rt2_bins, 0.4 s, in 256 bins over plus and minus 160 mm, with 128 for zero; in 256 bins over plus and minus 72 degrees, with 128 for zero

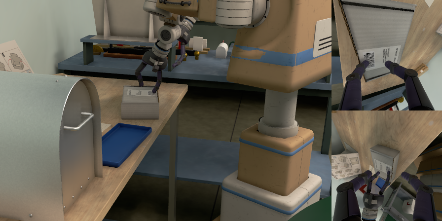R 557 -90 171, 8 64 -77, -64 -56 -53, 70, tips 0 -43 146, 0 43 147. L 534 72 104, 49 6 -87, 60 70 39, 40, tips 0 4 145, 0 -52 153. Base. Camera -595 1286 580, 60 -72 -33, -76 -65 2

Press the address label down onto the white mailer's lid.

0 128 128 128 128 128 128 114 128 128 128 128 128 128 137 135 145 128 128 128 152 128 128 128 128 128 128 128 128 128
